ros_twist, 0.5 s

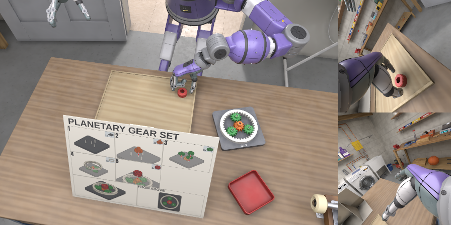R 464 -306 275, 74 41 -53, 48 -88 0, 96, tips 15 -12 123, 21 106 124, 4 106 125, -13 107 122. L 475 94 40, 35 4 -94, -10 99 0, 34, tips 15 -13 124, 15 -81 126, 6 -44 74, -10 -40 66. Base. Camera 1100 215 905, -50 -14 -85, -27 96 0

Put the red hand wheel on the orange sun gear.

right_twist: {linear: {x: 0.000, y: 0.000, z: 0.000}, angular: {x: 0.00, y: 0.00, z: 0.00}}
right_gripper: {position: 0.096}
right_thumb: {thumb_x: 0.000, thumb_y: 0.000, thumb_z: 0.000}
right_index: {index_x: 0.000, index_y: 0.000, index_z: 0.000}
right_middle: {middle_x: 0.000, middle_y: 0.000, middle_z: 0.000}
right_ring: {ring_x: 0.000, ring_y: 0.000, ring_z: 0.000}
left_twist: {linear: {x: 0.000, y: 0.000, z: -0.022}, angular: {x: 0.00, y: 0.00, z: -0.01}}
left_gripper: {position: 0.023}
left_thumb: {thumb_x: 0.000, thumb_y: -0.009, thumb_z: 0.000}
left_index: {index_x: 0.000, index_y: 0.017, index_z: 0.000}
left_middle: {middle_x: 0.000, middle_y: 0.000, middle_z: 0.000}
left_ring: {ring_x: 0.000, ring_y: 0.000, ring_z: 0.000}
cmd_vel: {linear: {x: 0.000, y: 0.000}, angular: {z: 0.000}}
